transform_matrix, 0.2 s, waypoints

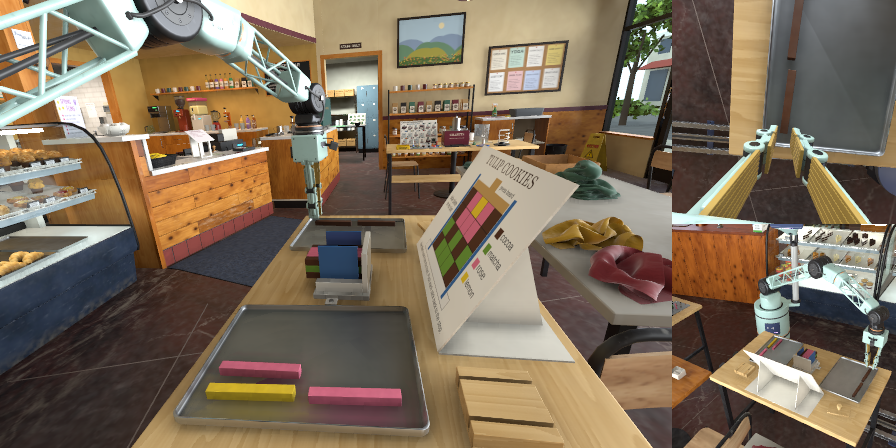R 849 611 58, 0 0 -100, -60 -80 0, 25. Base. Camera 489 -356 367, 38 86 -33, 90 -42 -5
matrix: 0.801 -0.599 -0.002 0.849 -0.599 -0.801 -0.003 0.611 0.000 0.004 -1.000 0.058; gripper: 0.025
base: 0.000 0.000 0.000

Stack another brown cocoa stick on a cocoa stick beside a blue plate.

matrix: 0.801 -0.599 0.000 0.849 -0.599 -0.801 0.001 0.611 0.000 -0.001 -1.000 0.047; gripper: 0.026
